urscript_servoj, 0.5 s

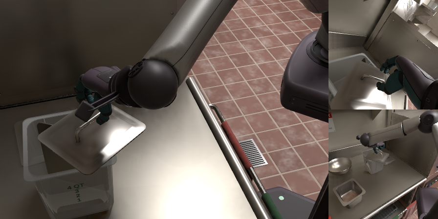R joints -49 51 33 70 99 -86 -61, 447 483 242, 30 -8 -95, 88 -36 30, 34, tips 15 22 124, 24 71 125, 6 72 125, -10 40 66, -22 39 60. Torso joints 810. Camera 36 931 784, 36 -65 -68, -87 -48 0
servoj([-0.8491, 0.8883, 0.5806, 1.2301, 1.7329, -1.5040, -1.0562])
rq_move(164)
set_thumb([0.015, 0.022, 0.124])
set_index([0.024, 0.071, 0.125])
set_middle([0.006, 0.072, 0.125])
set_ring([-0.010, 0.040, 0.066])
set_little([-0.022, 0.039, 0.060])
set_torso([0.810])

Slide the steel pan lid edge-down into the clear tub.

servoj([-0.6897, 0.5713, 0.5167, 1.9635, 1.0810, -1.0903, -0.5241])
rq_move(163)
set_middle([0.006, 0.071, 0.125])
set_little([-0.021, 0.039, 0.060])
